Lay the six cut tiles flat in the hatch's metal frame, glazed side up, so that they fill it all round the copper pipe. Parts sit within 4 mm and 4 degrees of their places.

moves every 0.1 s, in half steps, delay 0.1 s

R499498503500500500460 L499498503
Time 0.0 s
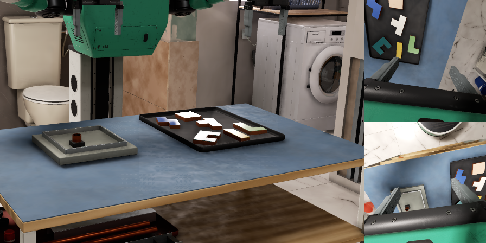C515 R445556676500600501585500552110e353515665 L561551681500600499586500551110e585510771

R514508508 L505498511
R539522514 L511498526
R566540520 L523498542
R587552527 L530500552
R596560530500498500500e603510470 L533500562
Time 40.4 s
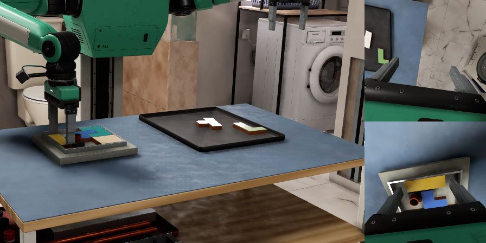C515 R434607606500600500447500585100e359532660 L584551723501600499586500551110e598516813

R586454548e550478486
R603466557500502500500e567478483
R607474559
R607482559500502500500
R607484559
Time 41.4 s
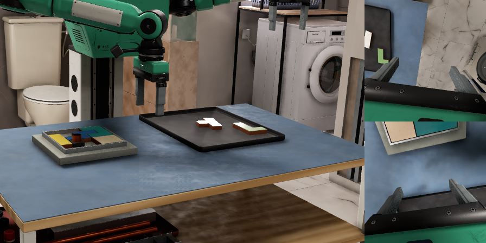C515 R490597636500600500449500586100e399526654 L584551723500600499586500551110e598516813

R607500559e604504513
R607504559502502499500
R607504559
R607508559499502498500
R607510559499502498500
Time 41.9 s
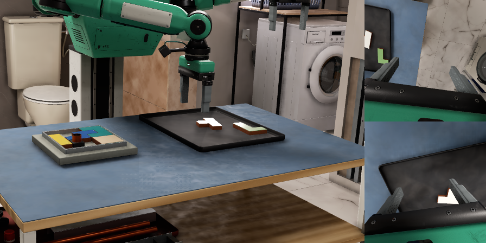C515 R520599651500600500451500587100e426528660 L584551723500600499586500551110e598516813

R604516558
R604522558501502497500
R592528551
R579532545
R555534529
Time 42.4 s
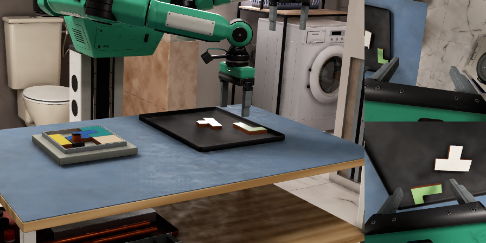C515 R546605665501600501452499588100e453535673 L584551723500600499586500551110e598516813

R529534517
R510522505
hold
hold
hold
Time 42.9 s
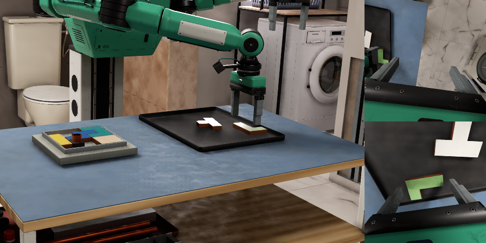C515 R551610668501600501452500588100e457539677 L584551723500600499586500551110e598516813

R497510499498502501500
R497522499
R498526501
R498520501
R497510502
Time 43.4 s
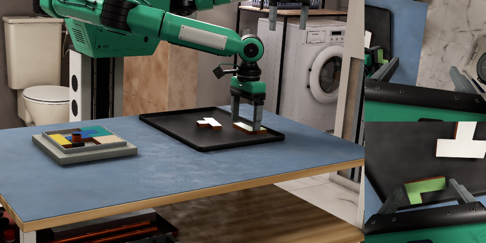C515 R551615667501600500452500588100e458541678 L584551723500600499586500551110e598516813

hold
hold
hold
R497498502500500500460
R497498502500500500460
R498498501500500500460
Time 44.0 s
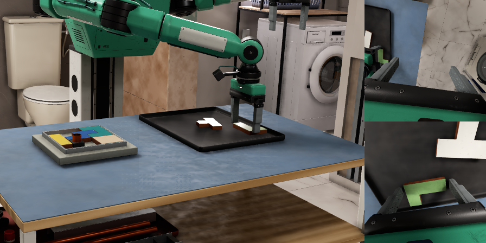C515 R551616667501600500452500588088e458542678 L584551723500600499586500551110e598516813

R498498501500500500490
R493482500500500500490
R484452493500500500490
R461432475500494500500
R427434453500484500500
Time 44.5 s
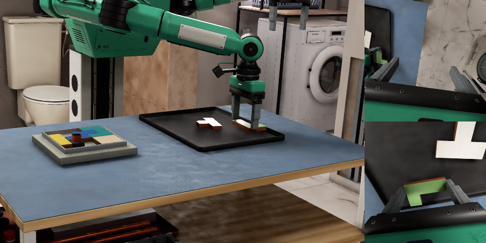C515 R549610666501600500452500588088e454537675 L584551723500600499586500551110e598516813

R402444436502472499500
R393458429502462499500
R392468428500456500500
R391474429500450500500
R391478429500444500500
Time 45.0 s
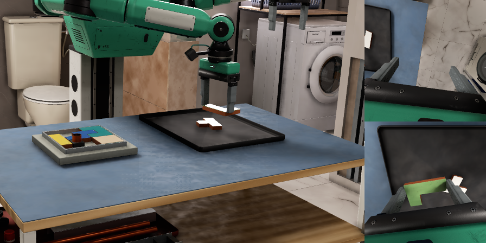C515 R524598649501600500427501568088e427530660 L584551723500600499586500551110e598516813

R391484429500442500500
R391486426498440501500
R389488425498438501500e417494483
R390492427500438500500
R390496427500438500500
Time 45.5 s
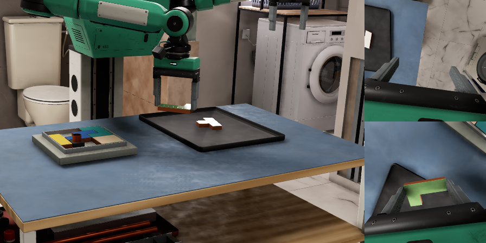C515 R495595629501600500402501520088e402528654 L584551723500600499586500551110e598516813

R390498427498440501500
R391500429498444501500
R391504429500448500500
R392510428500452500500
R396516430498456501500
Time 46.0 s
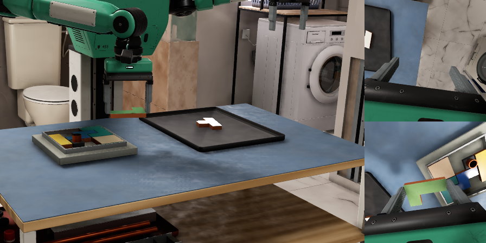C515 R466596609501600501405501468088e381531654 L584551723500600499586500551110e598516813

R406520435498464501500
R425526450500476500500
R451532469500488500500e489514502
R474524485e500508500
R491508496e504502500
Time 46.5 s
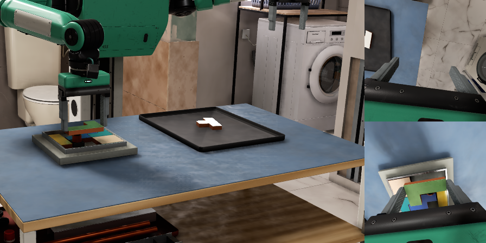C515 R447603596501600501415501447088e374534655 L584551723501600499586500551110e598516813

R498500501
hold
hold
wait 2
R502496503
hold
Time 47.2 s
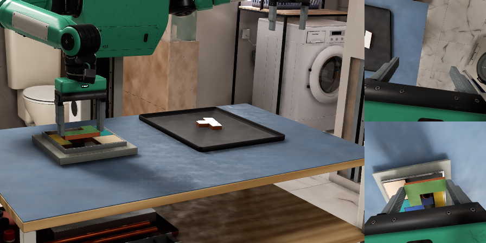C515 R446604595500600500415500447088e374534655 L584551723500600499586500551110e598516813

hold
hold
R499498503
R499502503499500498500
R499506503499498498500
R499508503
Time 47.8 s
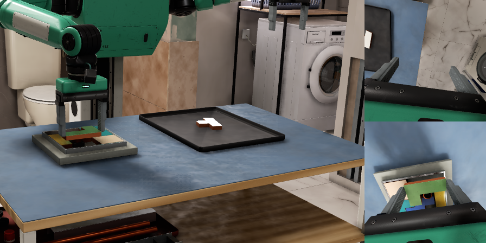C515 R447605596501600500415501447088e374535655 L584551723500600499586500551110e598516813

R499510503
R499510503
R499508503
R501508502
R498508501
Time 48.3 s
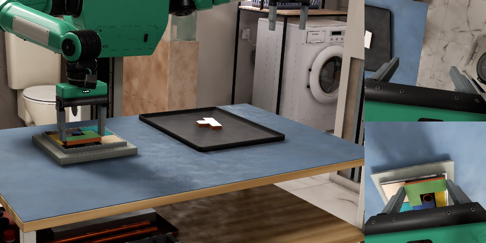C515 R447608596501600500416501446088e374536655 L584551723500600499586500551110e598516813

R498508501
R498508501
R499508503
R499508503
hold
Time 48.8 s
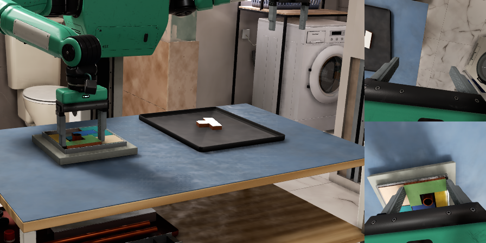C515 R447611596501600500416501446088e375537655 L584551723500600499586500551110e598516813

hold
hold
R499498503500500500510
R499498503500500500505
hold
hold
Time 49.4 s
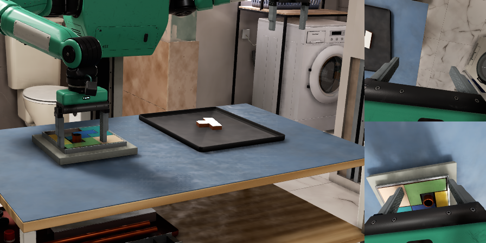C515 R447611596501600500416501446092e375538655 L584551723500600499586500551110e598516813

R501486506
R512462516
R532446537500502500500
R559446565500504500500
R578458586500506500500
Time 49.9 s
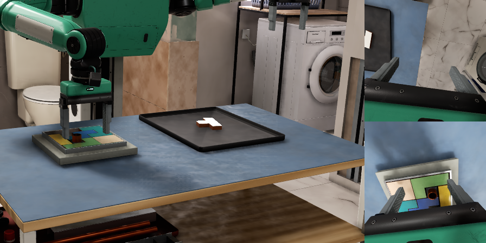C515 R452603601501600500415501447093e375533655 L584550723501600499586500551110e598516813

R586470590500508500500
R587480592500508500500e546486495
R587488592500510500500e558486495
R588490594502510499500
R588494594502512499500
